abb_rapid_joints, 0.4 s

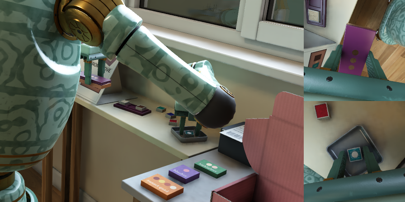R joints 47 50 -49 105 -149 85 -19, 527 -255 22, 28 20 -94, 58 -81 0, 37. L joints 75 26 -69 108 116 -131 33, 462 91 116, 1 0 -100, -100 -1 -1, 49. Torso joints 235. Base. Camera -560 -860 513, 78 54 -31, 59 -80 9
T_ROB_R: MoveAbsJ [47.0,50.5,-48.9,104.7,-149.0,84.9,-18.6], vmax, fine, tool0;
T_ROB_R: g_MoveTo 36.6;
T_ROB_L: MoveAbsJ [74.6,26.3,-69.3,108.5,115.6,-131.2,33.1], vmax, fine, tool0;
T_ROB_L: g_MoveTo 49.3;
Set_torso [234.7];
Set_base [0.0,0.0,0.0];

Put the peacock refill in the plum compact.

T_ROB_R: MoveAbsJ [49.3,49.7,-47.8,107.1,-150.9,90.1,-16.6], vmax, fine, tool0;
T_ROB_R: g_MoveTo 39.6;
T_ROB_L: MoveAbsJ [74.5,26.3,-69.2,108.4,115.4,-131.1,33.0], vmax, fine, tool0;
T_ROB_L: g_MoveTo 39.2;
Set_base [0.2,0.1,0.0];
